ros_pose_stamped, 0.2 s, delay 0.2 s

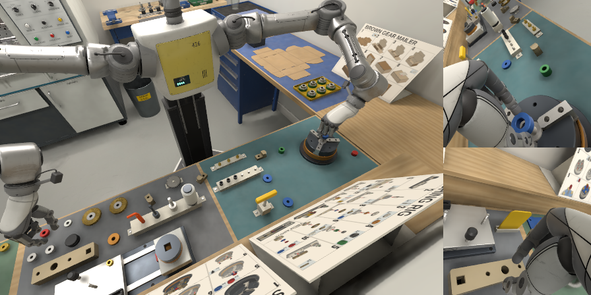R 474 -614 170, 0 1 -100, 71 -70 0, 10, tips 16 33 135, 17 71 136, 7 47 81, -11 43 71. L 561 391 113, 1 0 -100, 6 100 0, 14, tips 15 -29 134, 17 -71 135, 7 -48 68, -11 -47 60. Camera 897 -240 732, -60 27 -75, 47 88 -6
right_pose: {position: {x: 0.4737, y: -0.6136, z: 0.1698}, orientation: {x: -0.923, y: -0.384, z: -0.003, w: 0.003}}
right_gripper: {position: 0.0103}
right_thumb: {thumb_x: 0.0156, thumb_y: 0.0326, thumb_z: 0.1345}
right_index: {index_x: 0.0168, index_y: 0.0712, index_z: 0.1357}
right_middle: {middle_x: 0.0067, middle_y: 0.0469, middle_z: 0.0806}
right_ring: {ring_x: -0.0109, ring_y: 0.0434, ring_z: 0.0711}
left_pose: {position: {x: 0.5610, y: 0.3909, z: 0.1134}, orientation: {x: 0.028, y: 1.000, z: 0.002, w: 0.003}}
left_gripper: {position: 0.0145}
left_thumb: {thumb_x: 0.0151, thumb_y: -0.0291, thumb_z: 0.1339}
left_index: {index_x: 0.0165, index_y: -0.0711, index_z: 0.1354}
left_middle: {middle_x: 0.0070, middle_y: -0.0485, middle_z: 0.0680}
left_ring: {ring_x: -0.0112, ring_y: -0.0470, ring_z: 0.0603}

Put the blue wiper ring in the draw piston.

right_pose: {position: {x: 0.4735, y: -0.6133, z: 0.1700}, orientation: {x: -0.923, y: -0.384, z: -0.004, w: 0.003}}
right_gripper: {position: 0.0106}
right_thumb: {thumb_x: 0.0157, thumb_y: 0.0326, thumb_z: 0.1346}
right_index: {index_x: 0.0166, index_y: 0.0716, index_z: 0.1357}
right_middle: {middle_x: 0.0066, middle_y: 0.0468, middle_z: 0.0805}
right_ring: {ring_x: -0.0109, ring_y: 0.0434, ring_z: 0.0712}
left_pose: {position: {x: 0.5617, y: 0.3910, z: 0.1012}, orientation: {x: 0.028, y: 1.000, z: -0.001, w: -0.001}}
left_gripper: {position: 0.0005}
left_thumb: {thumb_x: 0.0131, thumb_y: -0.0411, thumb_z: 0.1309}
left_index: {index_x: 0.0178, index_y: -0.0595, index_z: 0.1325}
left_middle: {middle_x: 0.0069, middle_y: -0.0485, middle_z: 0.0680}
left_ring: {ring_x: -0.0112, ring_y: -0.0471, ring_z: 0.0603}
